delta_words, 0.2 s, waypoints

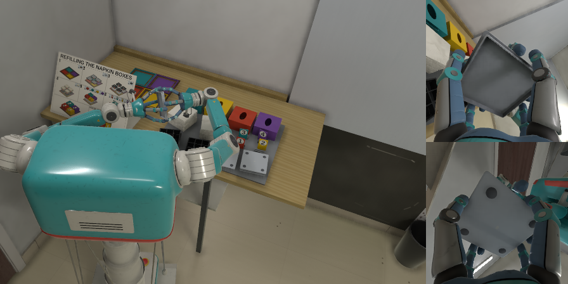R -123 967 1189, -94 0 -35, 26 -67 -69, 119, tips 0 -67 124, 66 0 123, 0 66 123, -64 0 124. L -133 969 1186, 94 -1 34, -15 -91 39, 126, tips 0 73 123, 73 0 123, 0 -73 123, -73 0 123. Base. Camera 2023, 7 70 71, 100 -9 0

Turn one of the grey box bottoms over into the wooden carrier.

R near 1 close 15t499507502i487501502m498488502r511501502 L right 0 close 22t500490501i485500502m500515502r516500502
